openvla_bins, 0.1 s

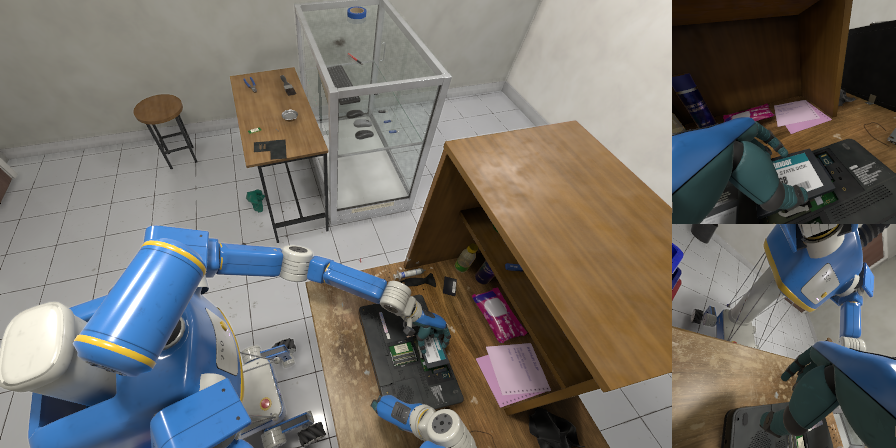R 136 471 827, 7 46 89, -89 -38 27, 34, tips 15 13 124, 15 81 126, 6 43 74. L 293 368 984, 12 92 37, -97 20 -17, 33, tips 16 -14 125, 17 -79 125, 6 -45 63. Base. Camera 1109, 1 -59 -80

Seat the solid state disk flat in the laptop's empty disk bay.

128 128 128 128 128 128 90 128 128 128 128 128 128 128 128 128 128 129 130 128 128 128 48 128 128 128 128 128 128 128 128 128 128 128 128
